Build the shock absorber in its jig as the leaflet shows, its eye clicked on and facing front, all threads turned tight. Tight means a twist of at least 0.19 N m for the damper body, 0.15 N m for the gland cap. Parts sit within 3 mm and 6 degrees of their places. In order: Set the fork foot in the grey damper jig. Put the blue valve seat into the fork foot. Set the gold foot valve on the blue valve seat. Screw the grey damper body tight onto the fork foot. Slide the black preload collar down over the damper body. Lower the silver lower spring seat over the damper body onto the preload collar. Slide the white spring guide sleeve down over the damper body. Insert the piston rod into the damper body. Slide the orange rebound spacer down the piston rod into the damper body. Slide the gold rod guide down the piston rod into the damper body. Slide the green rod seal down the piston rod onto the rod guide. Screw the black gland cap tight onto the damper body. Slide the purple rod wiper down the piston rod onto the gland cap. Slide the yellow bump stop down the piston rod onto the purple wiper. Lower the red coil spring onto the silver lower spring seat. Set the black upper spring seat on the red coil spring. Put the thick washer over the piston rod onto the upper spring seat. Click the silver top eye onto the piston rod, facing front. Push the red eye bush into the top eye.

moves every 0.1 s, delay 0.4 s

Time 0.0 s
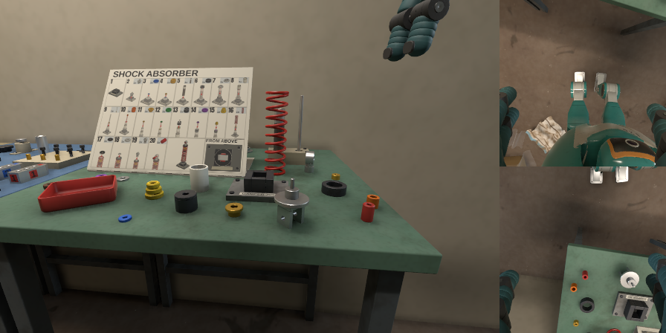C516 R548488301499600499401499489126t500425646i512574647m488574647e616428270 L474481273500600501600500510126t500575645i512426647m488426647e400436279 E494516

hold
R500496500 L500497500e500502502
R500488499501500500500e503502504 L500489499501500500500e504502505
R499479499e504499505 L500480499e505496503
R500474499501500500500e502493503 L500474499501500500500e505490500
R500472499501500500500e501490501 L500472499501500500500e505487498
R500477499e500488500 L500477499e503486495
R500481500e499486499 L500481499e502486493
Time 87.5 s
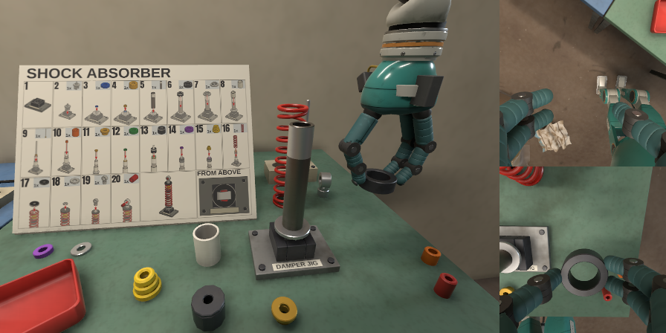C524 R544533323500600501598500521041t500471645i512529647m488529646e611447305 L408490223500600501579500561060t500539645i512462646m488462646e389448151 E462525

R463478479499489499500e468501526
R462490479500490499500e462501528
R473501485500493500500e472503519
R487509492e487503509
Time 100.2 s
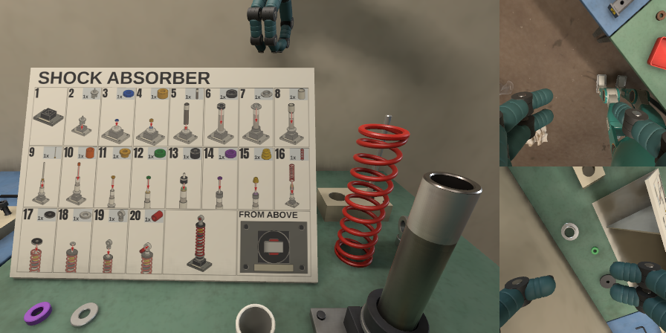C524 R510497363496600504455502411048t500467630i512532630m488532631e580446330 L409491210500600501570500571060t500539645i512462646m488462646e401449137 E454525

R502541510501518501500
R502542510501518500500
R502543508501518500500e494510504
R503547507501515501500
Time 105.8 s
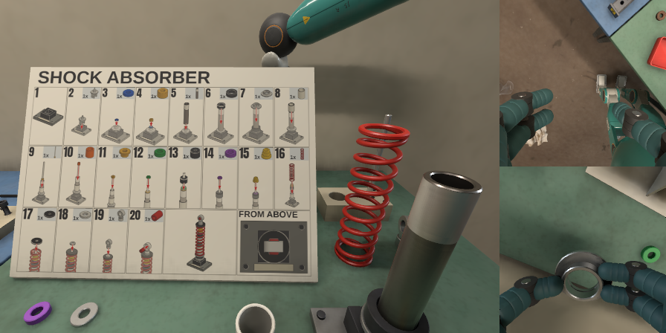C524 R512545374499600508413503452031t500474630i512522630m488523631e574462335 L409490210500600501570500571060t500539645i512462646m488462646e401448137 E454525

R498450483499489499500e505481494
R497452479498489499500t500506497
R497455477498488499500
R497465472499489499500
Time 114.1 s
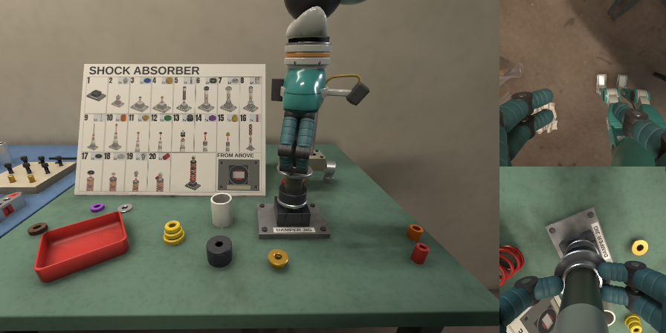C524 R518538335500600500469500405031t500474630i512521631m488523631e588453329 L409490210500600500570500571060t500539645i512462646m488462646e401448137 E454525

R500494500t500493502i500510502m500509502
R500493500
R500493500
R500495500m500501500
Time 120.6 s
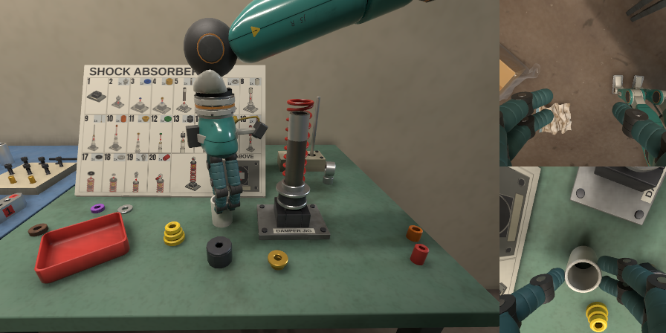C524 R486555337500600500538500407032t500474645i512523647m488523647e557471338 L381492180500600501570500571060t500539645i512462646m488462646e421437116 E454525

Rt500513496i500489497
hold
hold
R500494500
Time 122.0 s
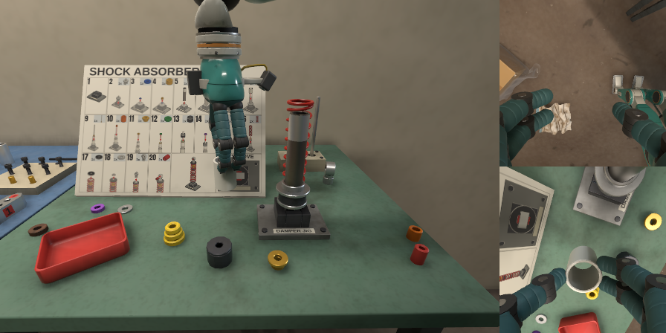C524 R490532337500600501538501407030t500476645i512522647m488523647e563461337 L381492180500600501570500571060t500539645i512462646m488462646e421437116 E454525

R519457497499501500500
R529474495
R535493494
R526506496
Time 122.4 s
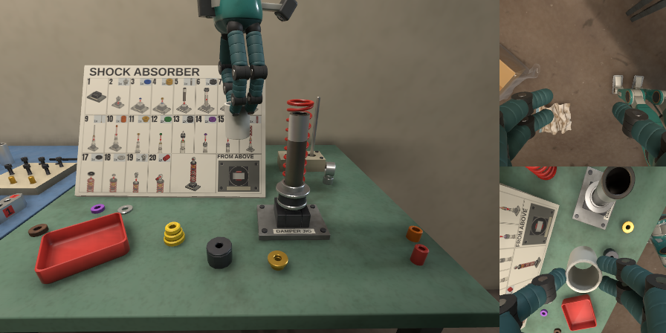C524 R495513336500600501538501408030t500476645i512522647m488523647e570451334 L381492180500600501570500571060t500539645i512462646m488462646e421437116 E454525

R512511498
R504508499499499499500
hold
hold
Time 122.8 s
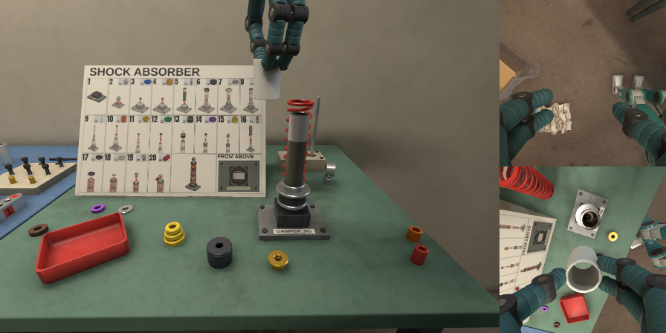C524 R508498334499600500537500407030t500476645i512522647m488523647e582446329 L381492180500600501570499571060t500539645i512462646m488462646e421437116 E454525

hold
R503501502
R506502503
R512502505500500499500
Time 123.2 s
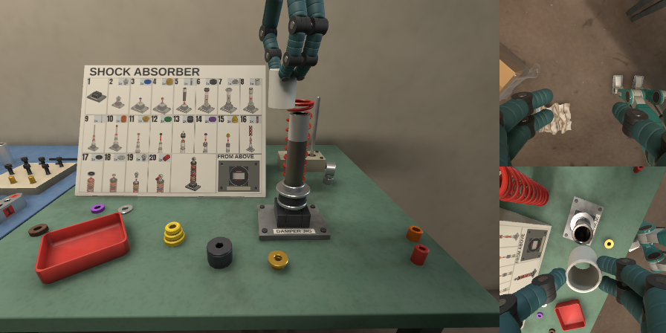C524 R511501333500600499538499408030t500476645i512522647m488523647e585446328 L381492180500600501570500571060t500539645i512462646m488462646e421437116 E454525

R515502506500500498500
R513503505
R508505503
R504506502
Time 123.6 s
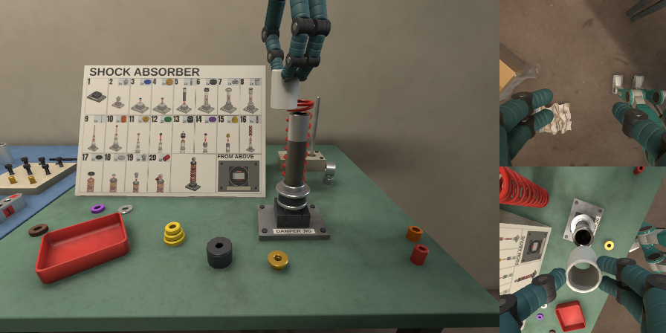C524 R512501333500600499538499408030t500476645i512522647m488523647e586446328 L381492180500600501570500571060t500539645i512462646m488462646e421437116 E454525

R502506501
R501505500
R500505500
hold
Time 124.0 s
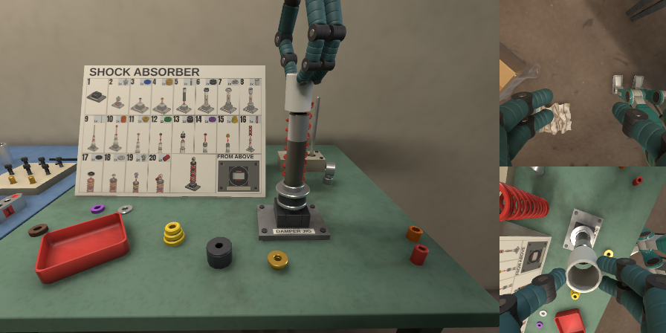C524 R517503336502600499538499408030t500476645i512522647m488523647e590446326 L381492180500600501570500571060t500539645i512462646m488462646e421437116 E454525

hold
hold
R500504500t500510497i500491497m500491497
R500509499t500509498i500493498m500492498
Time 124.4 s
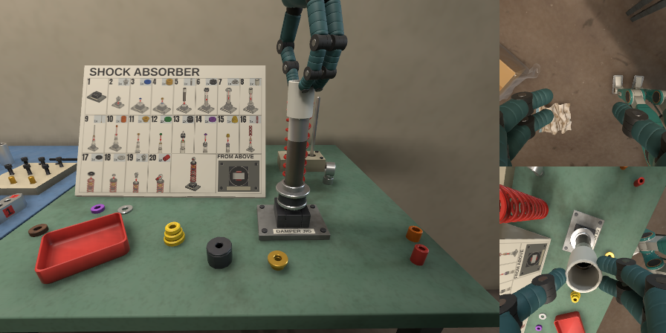C524 R518505336502600499538499408030t500476645i512522647m488523647e590446325 L381492180500600501570500571060t500539645i512462646m488462646e421437116 E454525

R500516499t500508498m500493498
R500522500t500507498i500494498
R501526500i500495498m500494498
R501528500t500507498
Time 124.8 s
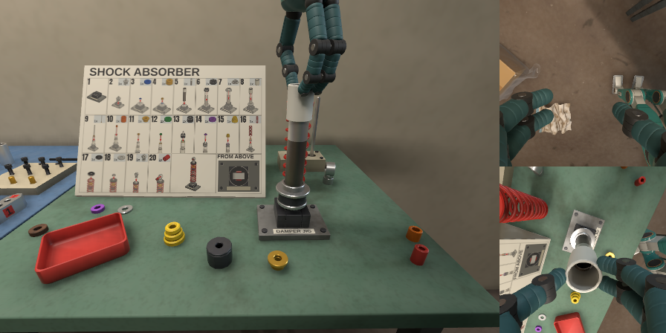C524 R518507336502600499538499408030t500476645i512522647m488523647e590447326 L381492180500600501570500571060t500539645i512462646m488462646e421437116 E454525

R500528499t500506499i500495499m500495499
R500528499
R500527499499500499500i500496499
R501525500
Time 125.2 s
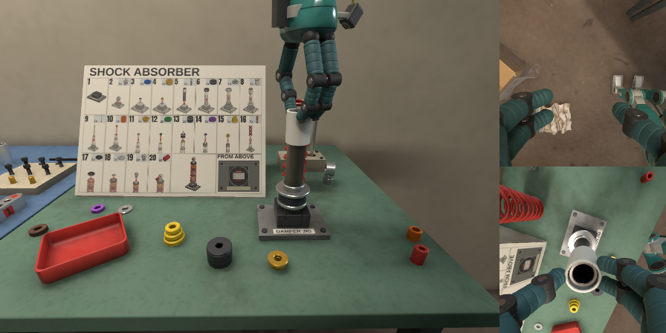C524 R518517336502600499538499408030t500475645i512522646m488523647e590449326 L381492180500600501570500571060t500539645i512462646m488462646e421437116 E454525

R501518500500500500500e497501502
R500511499e498500501
R500505499
hold
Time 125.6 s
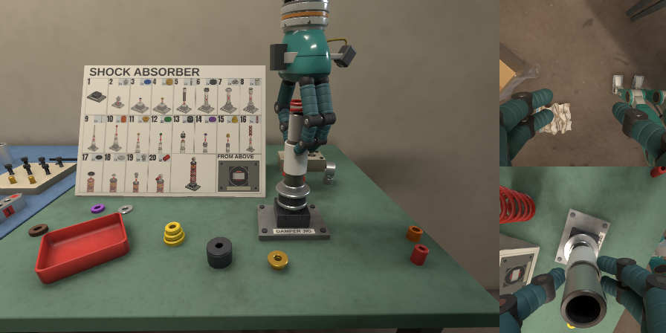C524 R518529336503600498538497407031t500475646i512522647m488523647e588452328 L381492180500600501570500571060t500539645i512462646m488462646e421437116 E454525

hold
R500499500t500505499i500497499m500497499
R500498500t500502500i500499500m500499500
R500497500t500499500i500501500m500501500
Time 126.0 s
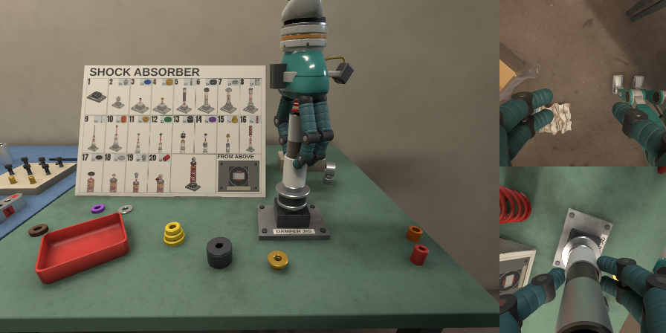C524 R518533336502600499538498407031t500475646i512522647m488523647e587453329 L381492180500600501570500571060t500539645i512462646m488462646e421437116 E454525

R500496500t500498500i500502500m500502500
R500494500t500497500i500504500m500503500
R500490500t500496500i500505500m500504500
R499478500t500493500i500509500m500509500
R499464500
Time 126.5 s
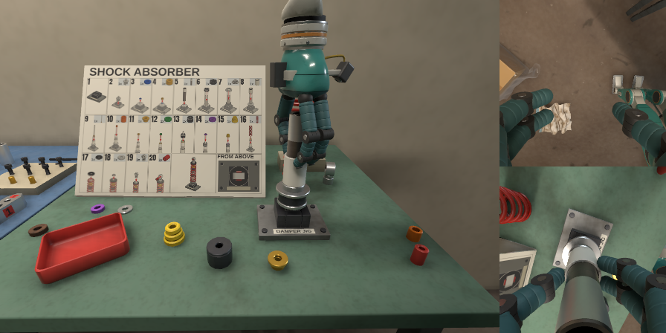C524 R518532336503600499538498407032t500474646i512523647m488523647e588453329 L381492180500600501570500571060t500539645i512462646m488462646e421437116 E454525

R500454500
R500451502
R502451509500499500500
R506455518500496500500
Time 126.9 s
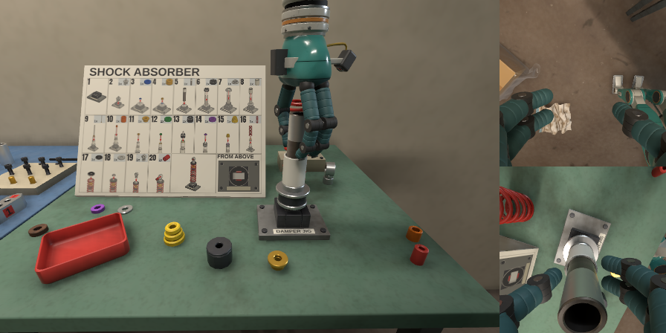C524 R518527336503600499538498407042t500469646i512528647m488528647e588451328 L381492180500600501570500571060t500539645i512462646m488462646e421437116 E454525

R511464529500493500500
R514474539500491500500
R516485546500489500500t500500499
R518494548500488500500
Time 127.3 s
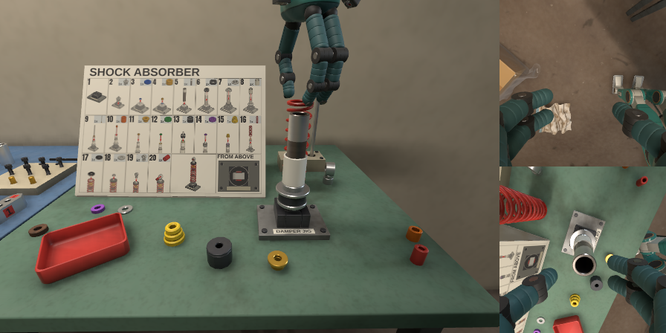C524 R518506337502600499539498408051t500465646i512533647m488533647e591447326 L381492180500600501570500571060t500539645i512462646m488462646e421437116 E454525

R518499549501488499500
R518501549501488499500e491502504
R518502549501488500500
R518503549501488500500
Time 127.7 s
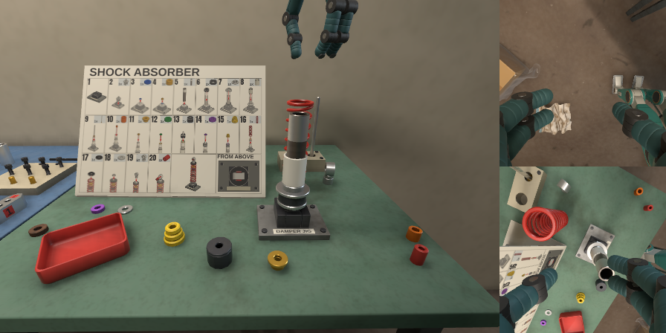C524 R524494353501600499551498414051t500465646i512533647m488534647e591446325 L381492180500600501570500571060t500539645i512462646m488462646e421437116 E454525

R517510547500488500500
R516515546501489500500
R514521539501490500500
R511524529501492500500
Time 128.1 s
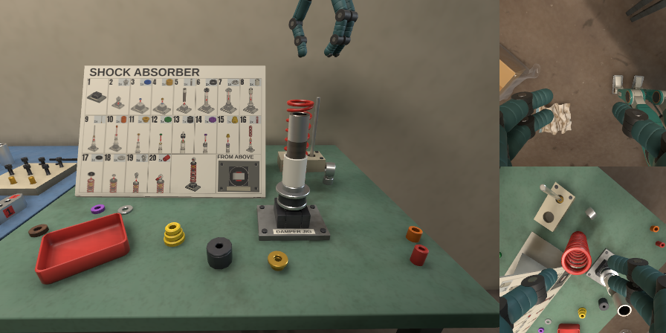C524 R532494374501600499565499424051t500465645i512533647m488534647e587447327 L381492180500600501570500571060t500539645i512462646m488462646e421437116 E454525

R506522516
R502516506
R501509501
R500503500
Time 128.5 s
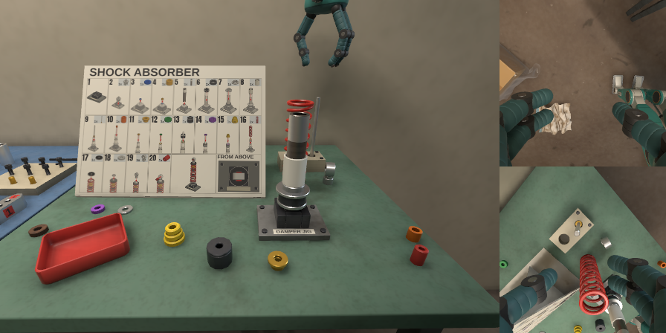C524 R539500393500600499577499436051t500465645i512533647m488534647e578451332 L381492180500600501570500571060t500539645i512462646m488462646e421437116 E454525

hold
hold
R500503500t500504501i500495500m500495500
R500508500t500511501i500488500m500487500
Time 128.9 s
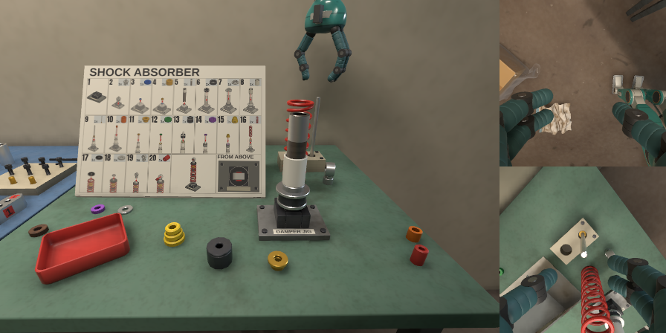C524 R540507398500600500579500438051t500465645i512533647m488534647e576455333 L381492180500600501570500571060t500539645i512462646m488462646e421438116 E454525

R500515499t500512500i500488499
R500520499500499500500t500512500i500489500m500488500
R501523499t500504499i500496499m500496499
R500522500t500503500i500498500m500496499
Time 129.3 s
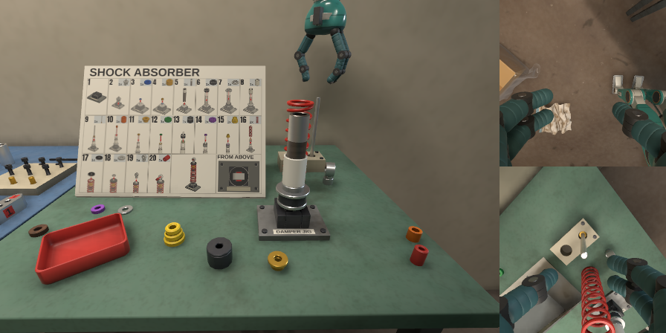C524 R540508398500600500579500438047t500467646i512531647m488532647e577455333 L381492180500600501570500571060t500539645i512462646m488462646e421438116 E454525

R500517500t500503499i500499500m500497499
R500510499t500506498i500496499m500495499
R500505499t500501500i500499500m500499500
R500501500t500503499i500497499m500498499
